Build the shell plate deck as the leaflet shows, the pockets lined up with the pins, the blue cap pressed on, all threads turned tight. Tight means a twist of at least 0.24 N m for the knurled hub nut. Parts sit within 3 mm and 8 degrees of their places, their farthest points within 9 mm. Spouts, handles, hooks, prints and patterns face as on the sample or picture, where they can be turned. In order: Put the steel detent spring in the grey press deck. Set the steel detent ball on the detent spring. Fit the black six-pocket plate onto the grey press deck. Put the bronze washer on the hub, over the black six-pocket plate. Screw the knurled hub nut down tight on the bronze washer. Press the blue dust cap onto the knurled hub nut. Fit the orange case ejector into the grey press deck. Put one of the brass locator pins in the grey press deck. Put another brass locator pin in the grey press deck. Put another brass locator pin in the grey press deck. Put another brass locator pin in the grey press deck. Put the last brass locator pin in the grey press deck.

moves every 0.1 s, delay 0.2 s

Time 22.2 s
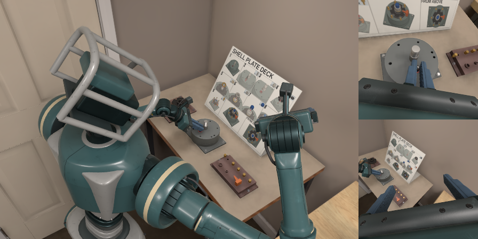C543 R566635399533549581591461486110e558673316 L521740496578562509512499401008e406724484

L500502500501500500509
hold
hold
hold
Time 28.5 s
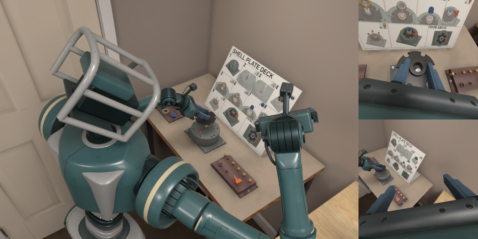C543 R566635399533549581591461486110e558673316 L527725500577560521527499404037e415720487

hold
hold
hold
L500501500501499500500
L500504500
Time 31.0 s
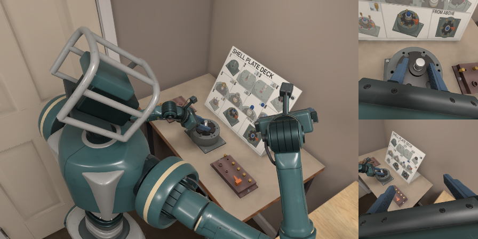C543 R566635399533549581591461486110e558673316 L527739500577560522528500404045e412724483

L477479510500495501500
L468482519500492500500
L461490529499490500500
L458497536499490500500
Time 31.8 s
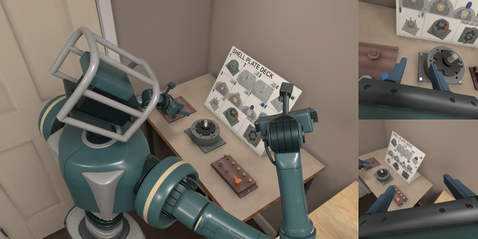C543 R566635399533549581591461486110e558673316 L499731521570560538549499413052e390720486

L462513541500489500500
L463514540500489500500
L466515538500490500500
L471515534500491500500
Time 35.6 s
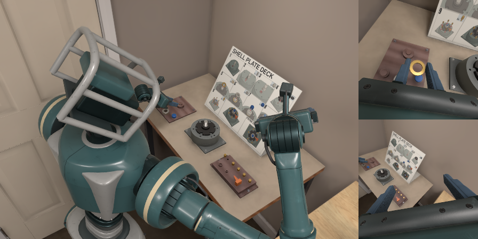C543 R566635399533549581591461486110e558673316 L496735533566561543555500416034e390719487

L535486464500510500500
L535487463500511500500
L535489463500510500500
L533492465499509500500
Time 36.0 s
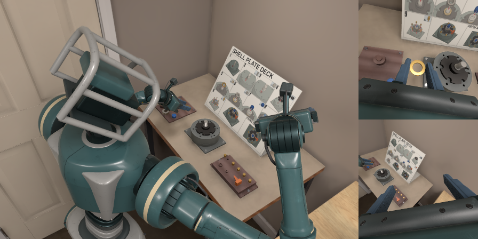C543 R566635399533549581591461486110e558673316 L511728517572562533541500409034e401719488

L530495468499509500500
L525500474500508499500
L519505481500505499500
L511506489500503500500
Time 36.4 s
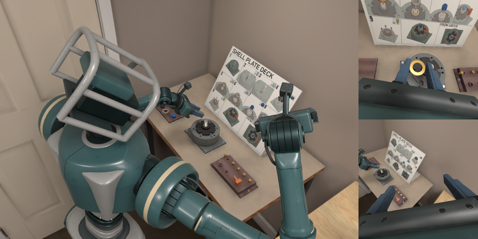C543 R566635399533549581591461486110e558673316 L523726504575562523530500405034e413720487

L505506495500502500500
L501504498
hold
hold
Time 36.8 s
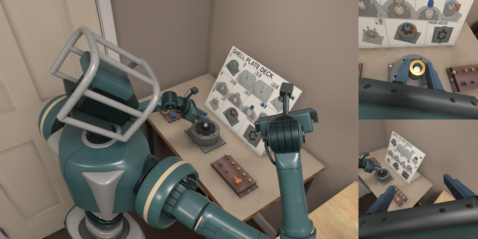C543 R566635399533549581591461486110e558673316 L528729500576561520526500403034e415721486

hold
L499502501
L499505501
L499509500
L500511500
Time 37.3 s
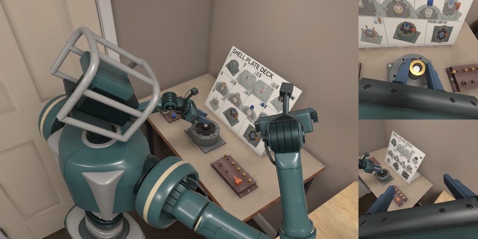C543 R566635399533549581591461486110e558673316 L527729500576561520526500403034e414721486

L500512500
L500512500
L500509500
L500506500
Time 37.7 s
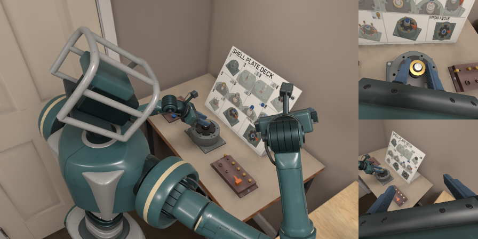C543 R566635399533549581591461486110e558673317 L527734500576561520526500403034e413722484

L500503500
hold
hold
L500500500500501500510
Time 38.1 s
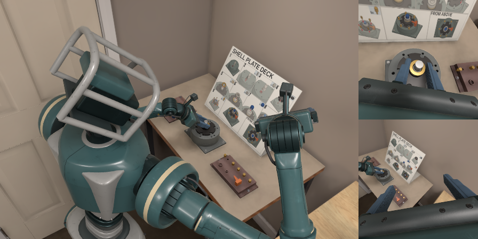C543 R566635399533549581591461486110e558673317 L527736500576561520526500403034e413723484

hold
L500500501500500500500
hold
L499498500
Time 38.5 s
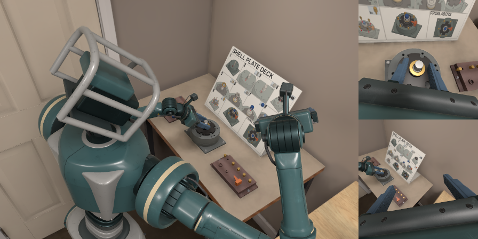C543 R566635399533549581591461486110e558673317 L527736500576561520525500403044e413723484

L497495499
L495490499
L494485498
L488485502494495502507
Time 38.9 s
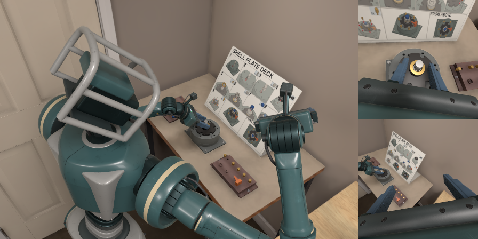C543 R566635399533549581591461486110e558673316 L526733500576561520525500403044e412722485

L481489510484487505500
L474496519477480507500
L469502526472474509500
L467507530471470510500
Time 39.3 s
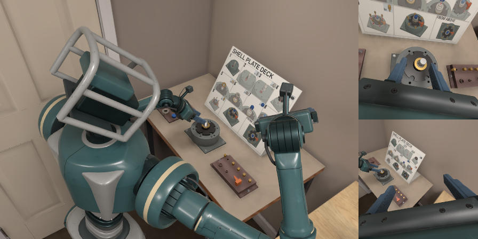C543 R566635399533549581591461486110e558673317 L518730504569570519542482411051e411721486

L468509530473468511500
L468510530476466512500
L468511530478465512500
L468512530480464513500
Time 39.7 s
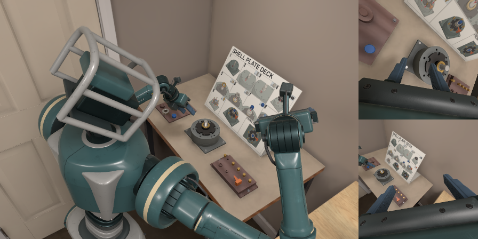C543 R566635399533549581591461486110e558673317 L504733517549586514580462454051e412719488

L468513530482463514500e505487511
L468514530484462514500e500481516
L468515530487461514500e501480515
L471515527490463514500e503480512
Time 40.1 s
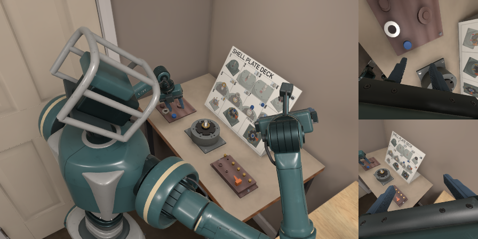C543 R566635399533549581591461486110e558673316 L490739530525597507595474515051e414713493

L476515523494468513500e505484509
L482513517496475510500e505487507
L490511509498484507500e504491504
L496507504500491504500
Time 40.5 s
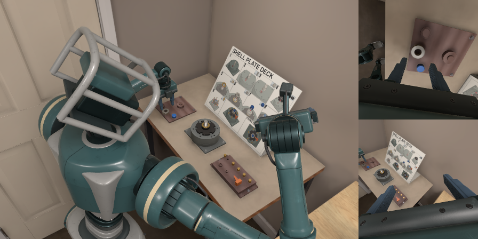C543 R566635399533549581591461486110e558673316 L479746540505600502579495561051e416706497

L499503501
hold
hold
L501506500
L501512500
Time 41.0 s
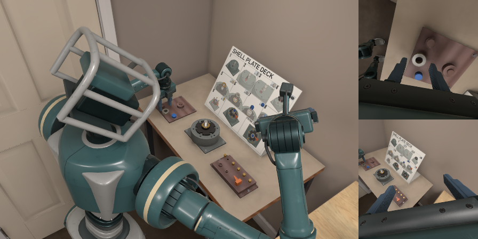C543 R566635399533549581591461486110e558673316 L478748541501600502574498567051e417705497

L501516500499500500500
L501516501
L501512501
L501507500
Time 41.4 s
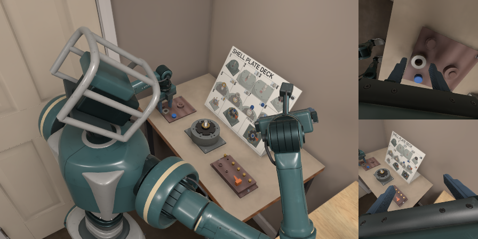C543 R566635399533549581591461486110e558673316 L478754542501600501574498567051e418706496

L500504500
hold
L500500500
L500499500500500499460
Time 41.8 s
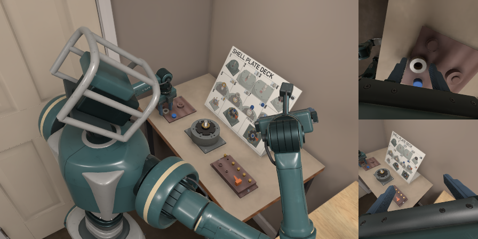C543 R566635399533549581591461486110e558673316 L479756542501600501574498567051e418707496

L500499500500500500460
L500500500500500500460
L501500500500500500463
L500500500
